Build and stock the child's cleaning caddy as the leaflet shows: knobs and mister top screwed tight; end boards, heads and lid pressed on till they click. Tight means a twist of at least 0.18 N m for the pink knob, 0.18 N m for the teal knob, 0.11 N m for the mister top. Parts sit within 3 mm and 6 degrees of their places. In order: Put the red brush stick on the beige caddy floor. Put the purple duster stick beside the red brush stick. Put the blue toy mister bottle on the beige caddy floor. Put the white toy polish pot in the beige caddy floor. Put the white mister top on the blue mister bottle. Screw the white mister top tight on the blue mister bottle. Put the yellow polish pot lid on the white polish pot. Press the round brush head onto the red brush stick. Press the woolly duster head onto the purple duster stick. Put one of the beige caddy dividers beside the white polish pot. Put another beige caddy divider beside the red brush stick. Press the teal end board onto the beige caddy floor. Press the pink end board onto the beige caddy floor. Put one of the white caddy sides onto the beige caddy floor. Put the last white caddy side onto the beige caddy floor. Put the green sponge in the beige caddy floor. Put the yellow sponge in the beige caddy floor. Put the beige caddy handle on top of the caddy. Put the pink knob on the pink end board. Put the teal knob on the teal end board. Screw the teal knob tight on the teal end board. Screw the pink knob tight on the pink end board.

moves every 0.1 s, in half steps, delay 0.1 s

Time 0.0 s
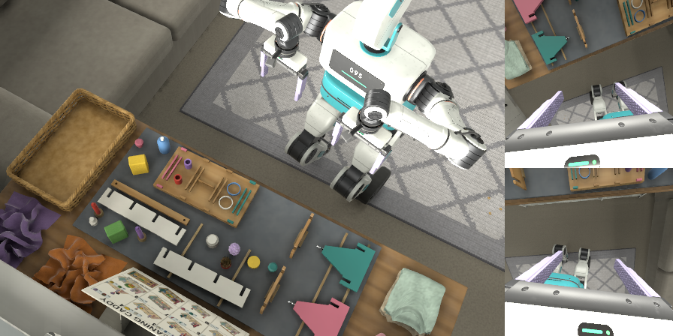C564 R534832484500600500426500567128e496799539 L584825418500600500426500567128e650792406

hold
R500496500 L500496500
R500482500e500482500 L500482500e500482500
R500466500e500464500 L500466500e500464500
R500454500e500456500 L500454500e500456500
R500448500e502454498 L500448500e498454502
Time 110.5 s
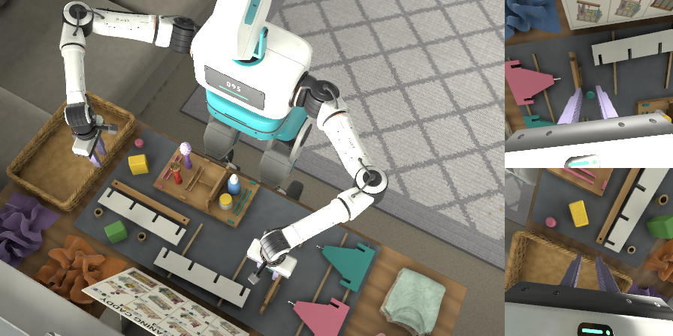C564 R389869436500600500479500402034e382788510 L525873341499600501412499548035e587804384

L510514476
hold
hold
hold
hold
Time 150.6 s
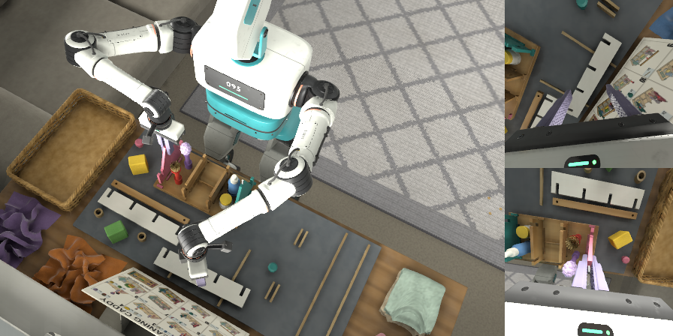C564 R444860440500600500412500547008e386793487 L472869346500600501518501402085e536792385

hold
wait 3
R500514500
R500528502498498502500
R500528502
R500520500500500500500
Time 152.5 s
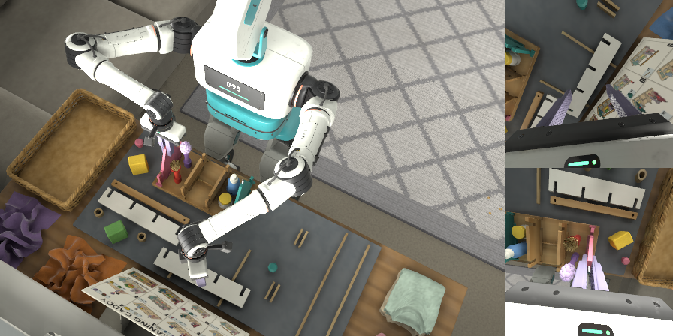C564 R444862440498600500411498546008e386794486 L472869346500600501518501402085e536792385

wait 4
R502500500
R502506500
R502510500
R502512498
hold
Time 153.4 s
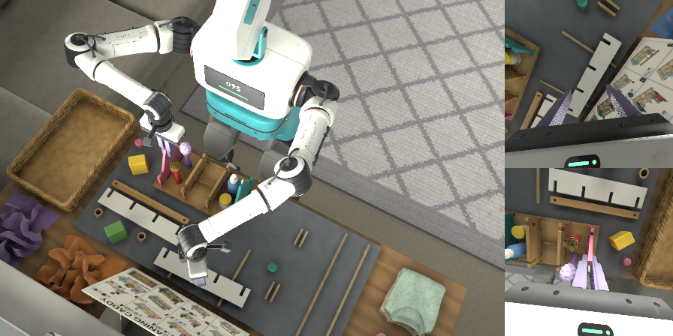C564 R444864440500600499411500546008e385796487 L472869346500600501518501402085e535792385

hold
hold
R502506498500500500516
hold
hold
hold
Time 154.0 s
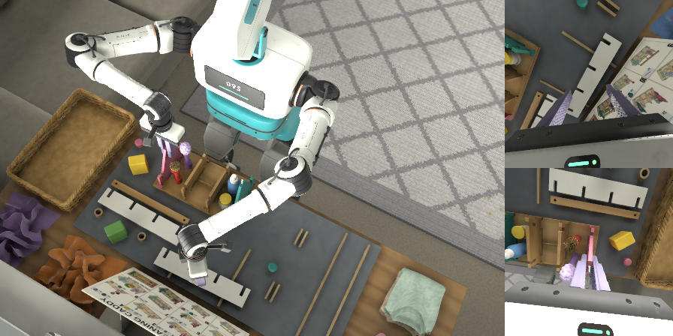C564 R444864440500600499411500546023e385796487 L472869346500600501518501402085e536792385

R500502502
hold
hold
hold
R498464498 L512518494498514500500
R497426495e507460506 L525540489498530500500
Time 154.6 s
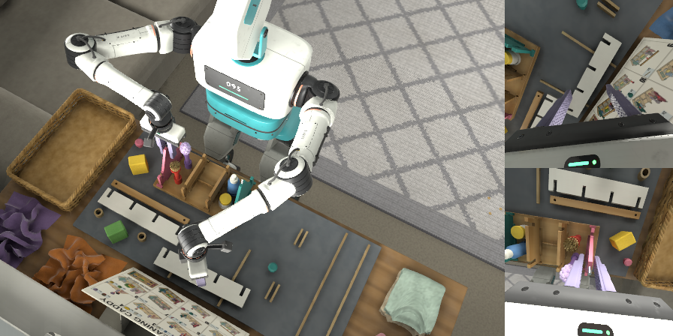C564 R444865440499600499411500546024e385796487 L472869346500600501518501402085e536792385

R491410488e509456506 L537554484500542500500
R479414475e510464502 L542558479502550500500
R467442464e509478498 L542556479500554500500
R458476451 L539546480500550500500
R446516439 L530532484500540500500
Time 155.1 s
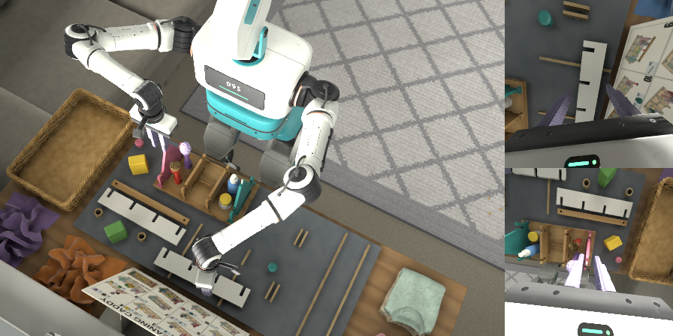C564 R439844435500600499411500546024e387787488 L482883341500600500477500403085e543799382

R438552430 L522520486500528500500
R443584436 L512510494500514500500
R454600449
R472590469e499536487
R489568487 L498500500500500500500
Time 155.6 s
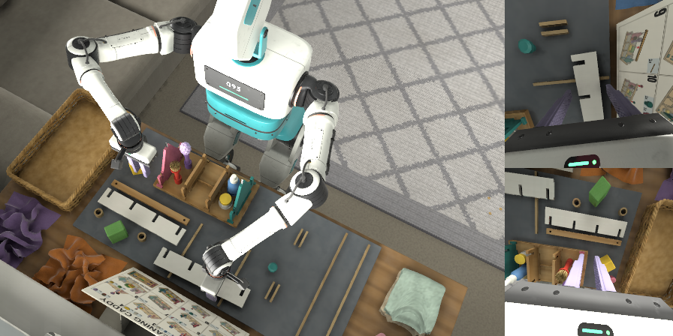C564 R425860418500600500411500546024e387797483 L487888339500600500456500410085e547802381

R498538498 L500500500
hold
R500502500500500500500
hold
hold
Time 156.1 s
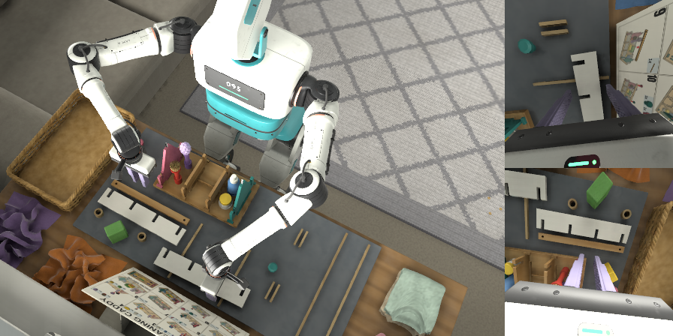C564 R423869417500600500411500546024e387800482 L487888339500600500456500410085e546802381

hold
L500514500
L500528500
L500530500
L500522500
